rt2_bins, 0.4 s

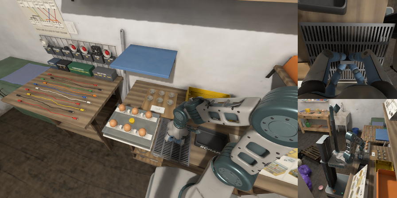R 334 134 884, 0 0 -100, -72 70 0, 18, tips 0 -19 155, 18 0 155, 0 18 155, -18 0 155. Base. Head 18 48. Camera 15 189 1547, 63 21 -74, 31 -95 0

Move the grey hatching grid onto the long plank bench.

0 128 128 123 128 128 128 251 128 128 128 128 128 128 128 128 128 128 128 128 128 128 128 128 128
